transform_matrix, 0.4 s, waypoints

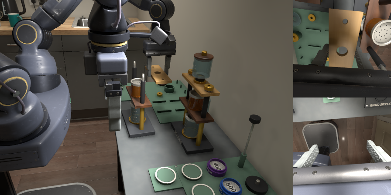R 303 -321 272, 0 0 -100, 0 -100 0, 110. L 507 48 190, 1 0 -100, -100 -2 -1, 57. Base. Camera 276 -710 503, 22 86 -47, 97 -22 4
right matrix: 1.000 0.000 -0.003 0.303 0.000 -1.000 0.000 -0.321 -0.003 0.000 -1.000 0.272; gripper: 0.110
left matrix: 0.025 -1.000 0.006 0.507 -1.000 -0.025 0.003 0.048 -0.003 -0.006 -1.000 0.190; gripper: 0.057
base: 0.000 0.000 0.000

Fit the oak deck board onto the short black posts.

right matrix: 1.000 0.000 -0.001 0.303 0.000 -1.000 -0.001 -0.321 -0.001 0.001 -1.000 0.272
left matrix: 0.047 -0.999 -0.002 0.472 -0.999 -0.047 -0.004 0.005 0.004 0.002 -1.000 0.271; gripper: 0.047
